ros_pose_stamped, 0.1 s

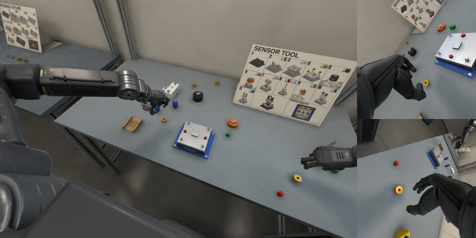R 484 -337 89, 21 -12 -97, -11 98 -15, 41, tips 12 12 105, 20 66 106, 5 67 105, -9 34 55, -18 32 50. L 491 257 132, 0 0 -100, -92 40 0, 20, tips 14 -17 90, 14 -62 92, 5 -36 62, -9 -34 55, -18 -32 50. Base. Head 22 50. Camera 125 28 591, 59 24 -77, 37 -93 0
right_pose: {position: {x: 0.4841, y: -0.3372, z: 0.0894}, orientation: {x: -0.060, y: 0.991, z: -0.068, w: 0.102}}
right_gripper: {position: 0.0413}
right_thumb: {thumb_x: 0.0125, thumb_y: 0.0124, thumb_z: 0.1046}
right_index: {index_x: 0.0203, index_y: 0.0658, index_z: 0.1057}
right_middle: {middle_x: 0.0050, middle_y: 0.0666, middle_z: 0.1053}
right_ring: {ring_x: -0.0088, ring_y: 0.0341, ring_z: 0.0553}
right_little: {little_x: -0.0181, little_y: 0.0324, little_z: 0.0497}
left_pose: {position: {x: 0.4915, y: 0.2567, z: 0.1316}, orientation: {x: -0.547, y: 0.837, z: 0.000, w: 0.000}}
left_gripper: {position: 0.0196}
left_thumb: {thumb_x: 0.0137, thumb_y: -0.0169, thumb_z: 0.0901}
left_index: {index_x: 0.0139, index_y: -0.0620, index_z: 0.0916}
left_middle: {middle_x: 0.0053, middle_y: -0.0363, middle_z: 0.0620}
left_ring: {ring_x: -0.0085, ring_y: -0.0340, ring_z: 0.0552}
left_little: {little_x: -0.0180, little_y: -0.0324, little_z: 0.0496}
base: {forward: 0.0000, left: 0.0000, turn_left: 0.000}
head: {pan: 0.378, tilt: 0.879}

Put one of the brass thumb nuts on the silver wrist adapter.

right_pose: {position: {x: 0.4647, y: -0.3232, z: 0.1014}, orientation: {x: -0.005, y: 1.000, z: -0.010, w: 0.013}}
right_gripper: {position: 0.0408}
right_thumb: {thumb_x: 0.0126, thumb_y: 0.0126, thumb_z: 0.1051}
right_little: {little_x: -0.0178, little_y: 0.0323, little_z: 0.0497}
left_pose: {position: {x: 0.4914, y: 0.2567, z: 0.1317}, orientation: {x: -0.547, y: 0.837, z: -0.001, w: 0.000}}
left_gripper: {position: 0.0203}
left_thumb: {thumb_x: 0.0136, thumb_y: -0.0161, thumb_z: 0.0906}
left_index: {index_x: 0.0146, index_y: -0.0618, index_z: 0.0913}
left_middle: {middle_x: 0.0053, middle_y: -0.0363, middle_z: 0.0622}
left_ring: {ring_x: -0.0086, ring_y: -0.0340, ring_z: 0.0550}
left_little: {little_x: -0.0175, little_y: -0.0324, little_z: 0.0490}
